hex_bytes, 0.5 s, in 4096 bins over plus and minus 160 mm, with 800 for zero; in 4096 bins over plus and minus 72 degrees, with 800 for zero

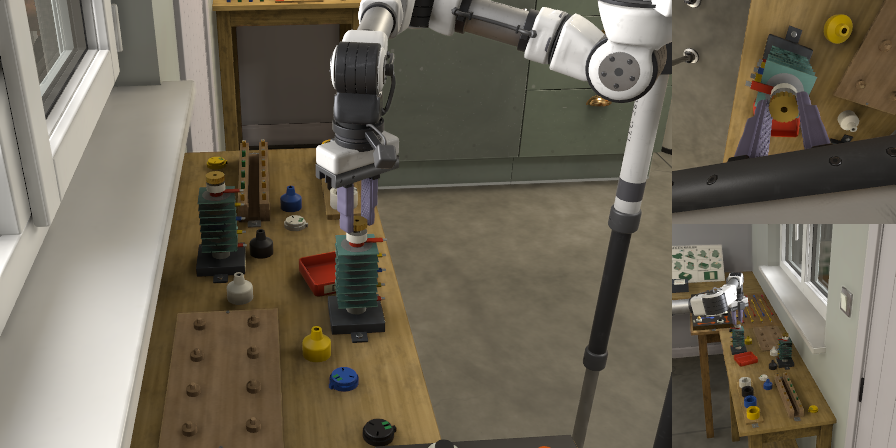R 30 563 1047, 0 100 0, -81 0 -59, 27. Base. Camera 737, 0 48 88, 100 0 0

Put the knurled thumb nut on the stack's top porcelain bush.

800800800802802BEAD66800800800
